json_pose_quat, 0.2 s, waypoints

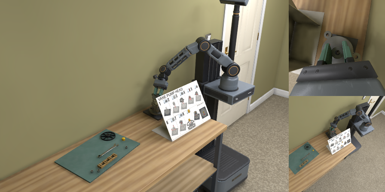R -154 -566 166, 27 -63 -72, -92 -40 1, 31. Base. Camera 1322 -1861 1097, -71 56 -43, 63 78 -2
{"arm": {"position": [-0.154, -0.566, 0.166], "rotation": [0.206, 0.778, -0.507, 0.309], "gripper": 0.031}, "base": [0.000, 0.000, 0.000]}

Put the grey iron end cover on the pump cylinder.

{"arm": {"position": [-0.154, -0.565, 0.167], "rotation": [0.206, 0.778, -0.507, 0.310], "gripper": 0.000}}
